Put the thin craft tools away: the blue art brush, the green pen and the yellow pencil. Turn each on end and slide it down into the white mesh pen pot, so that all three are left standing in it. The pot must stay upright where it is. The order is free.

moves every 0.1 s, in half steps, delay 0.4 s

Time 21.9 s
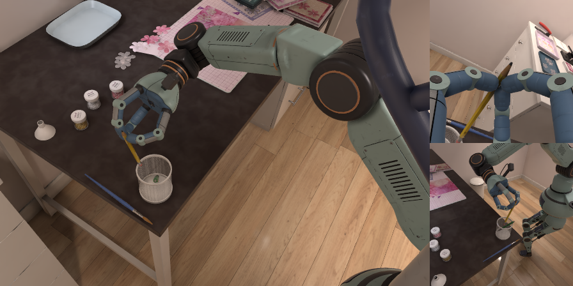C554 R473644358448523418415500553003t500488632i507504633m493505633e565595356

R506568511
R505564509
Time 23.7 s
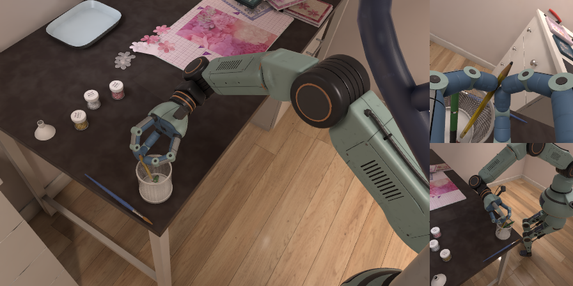C554 R476670362448523418415500553015t500482632i512507632m487508632e562610363

R495466516518524486500
R488468514523534480500
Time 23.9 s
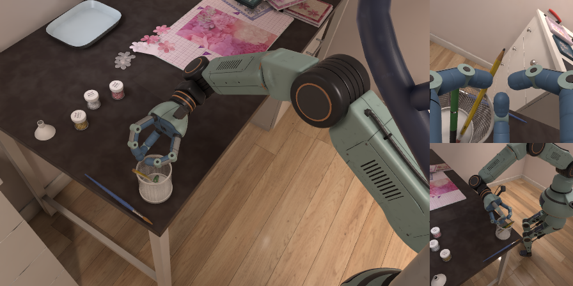C554 R476669363447524418416500554024t500479633i517510633m483510632e563609363

R480476511525540475500
R475482506528546470500
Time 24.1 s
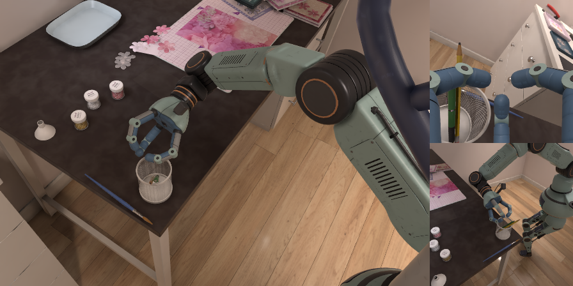C554 R475665366443532425421500561026t500479633i518511633m482511633e565603362

R473492500527548466500
R470500497524550463500
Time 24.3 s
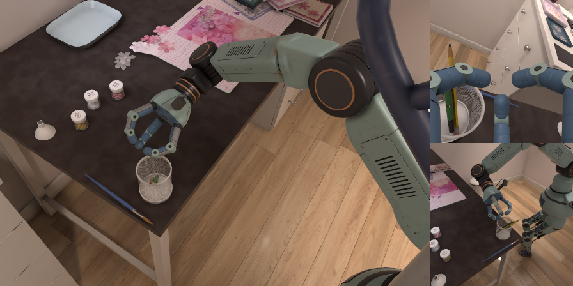C554 R474663367436542436429501571026t500479633i518511633m482511633e568595358

R467506496519552460500
R465512495516552459500
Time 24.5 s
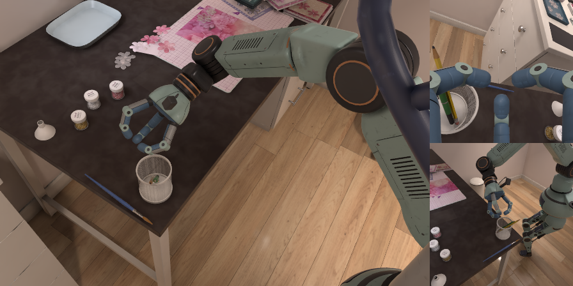C554 R471662368433552448439501579026t500479633i518511633m482511633e571585352

R465516495512550460500
R461524492508552460500
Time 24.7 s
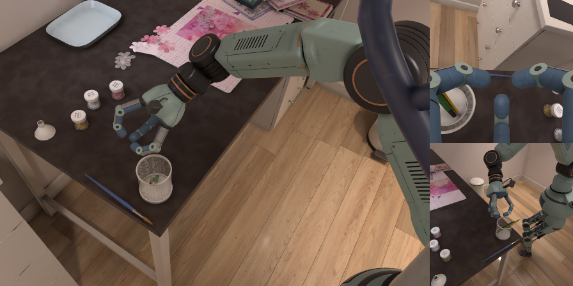C554 R468662368434568469459501591026t500479633i518511633m482511633e572579345

R461532492503554459500
R462542493498556456500
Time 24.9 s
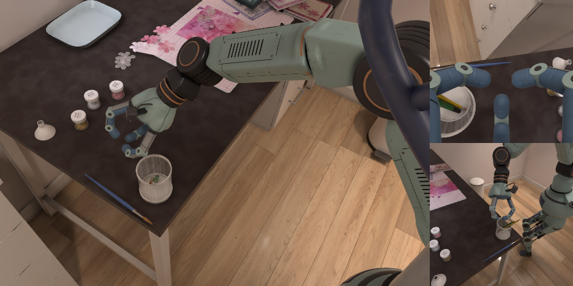C554 R464664368441579485476501597026t500479633i518511633m482511633e570577340

R464552493496554457500
R470562493494550462500
